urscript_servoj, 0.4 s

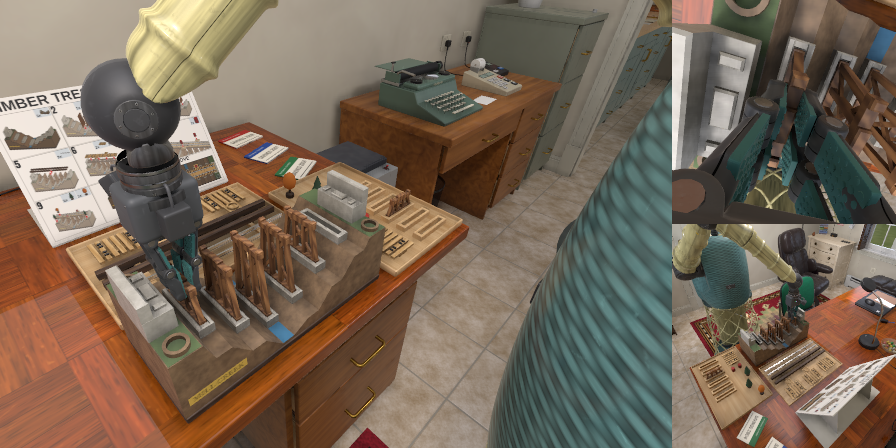R joints 133 -14 53 103 -44 -46 71, 529 269 161, 0 0 -100, 18 -98 0, 9. Torso joints 588. Base. Camera 111 330 525, 64 -50 -58, -59 -81 4
servoj([2.3188, -0.2379, 0.9290, 1.7933, -0.7604, -0.8092, 1.2446])
rq_move(234)
set_torso([0.588])
set_base([0.000, 0.000, 0.0000])

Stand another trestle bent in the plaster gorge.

servoj([2.3201, -0.2387, 0.9276, 1.7931, -0.7582, -0.8061, 1.2511])
rq_move(200)
set_base([0.000, 0.000, 0.0002])
